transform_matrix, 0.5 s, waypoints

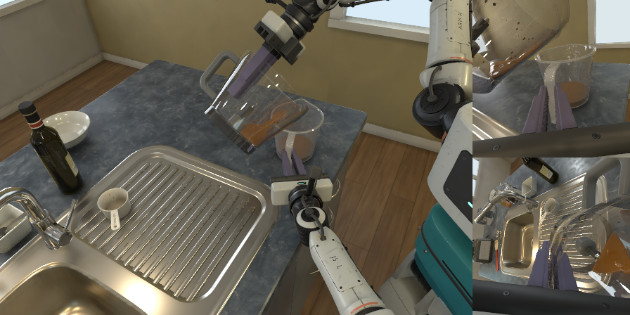R 416 -433 284, 74 12 -66, -57 -41 -71, 8. L 299 -406 88, -18 -97 -17, -98 18 -2, 11. Camera 547 196 689, -13 -72 -68, -97 24 -6
right matrix: 0.355 -0.567 0.743 0.416 -0.903 -0.414 0.115 -0.433 0.243 -0.712 -0.659 0.284; gripper: 0.008
left matrix: -0.048 -0.983 -0.175 0.299 -0.165 0.181 -0.970 -0.406 0.985 -0.017 -0.171 0.088; gripper: 0.011

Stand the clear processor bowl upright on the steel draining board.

right matrix: 0.462 -0.706 0.537 0.470 -0.855 -0.515 0.059 -0.416 0.235 -0.487 -0.841 0.249; gripper: 0.000
left matrix: -0.048 -0.983 -0.175 0.299 -0.165 0.180 -0.970 -0.406 0.985 -0.017 -0.171 0.089; gripper: 0.054
